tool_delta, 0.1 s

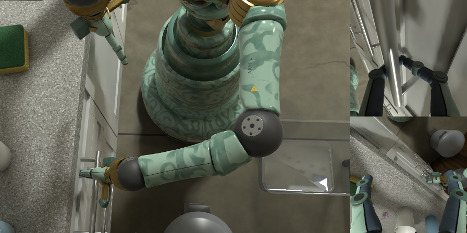R -125 615 318, 0 100 0, 69 0 -73, 83, tips 0 -49 96, 0 49 97. L -207 886 125, -70 70 9, -70 -71 8, 0, tips 0 -1 92, 0 -7 97. Camera 1677, -1 96 29, 100 1 0

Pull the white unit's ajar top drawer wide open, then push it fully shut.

R500500500500500500500 L501511508500500500500t500482485i500534467
